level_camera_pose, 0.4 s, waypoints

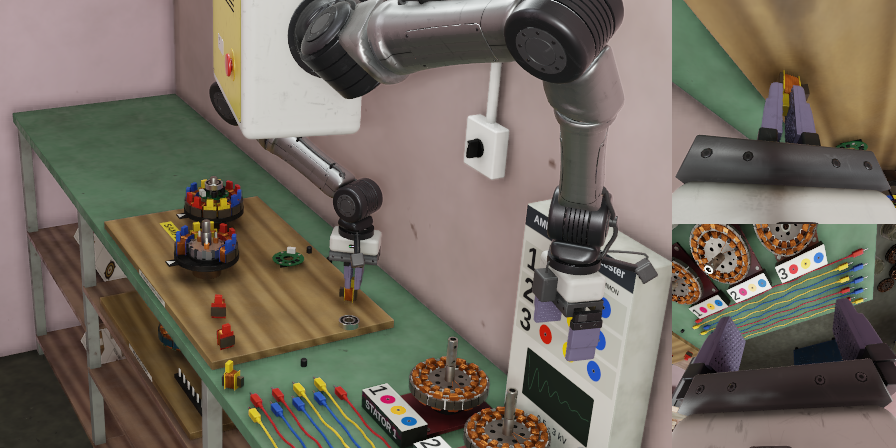R 338 758 1324, 0 100 0, 24 0 -97, 94. L 72 1029 1975, 0 100 1, -99 -1 17, 8. Base. Camera 1893, 1 42 91, 100 -4 0
R584690581500600500524500403094 L518757744500600501401499517008 B500500500

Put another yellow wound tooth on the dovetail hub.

L518754744500600501401499517000
